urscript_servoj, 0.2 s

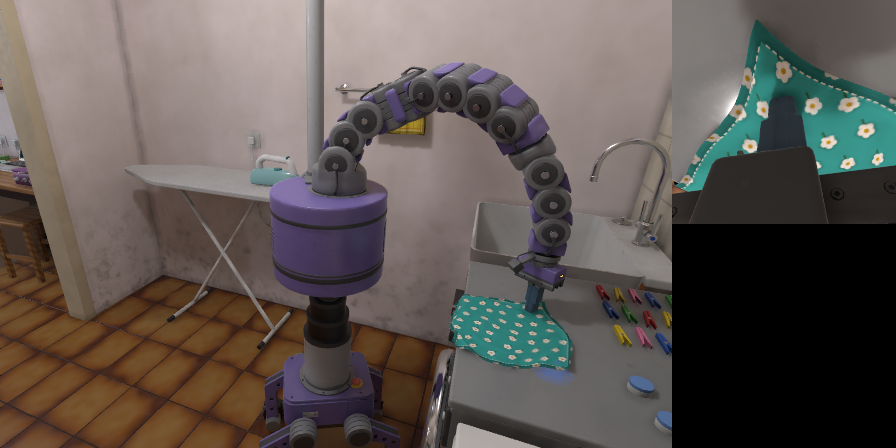R joints 14 21 20 20 -29 12 -54, 484 -311 865, 0 0 -100, 46 -89 0, 0. Torso joints 184. Base. Camera -92 -1059 1401, 10 92 -37, 99 -10 1
servoj([0.2470, 0.3664, 0.3441, 0.3426, -0.5106, 0.2112, -0.9401])
rq_move(255)
set_torso([0.184])
set_base([0.000, 0.000, 0.0000])

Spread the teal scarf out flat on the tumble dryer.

servoj([0.2486, 0.3663, 0.3432, 0.3438, -0.5131, 0.2098, -0.9374])
rq_move(254)
set_base([0.000, 0.000, -0.0002])
